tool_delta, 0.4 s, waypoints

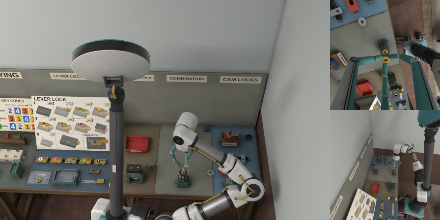R 35 1509 1003, -6 100 -3, -76 -7 -64, 17, tips 0 -13 199, 15 9 199, -13 8 200. Base. Camera 1668, -2 74 67, 100 3 0

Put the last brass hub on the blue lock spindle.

R506499510500501497485t500508498i491496497m510494496 B500500500
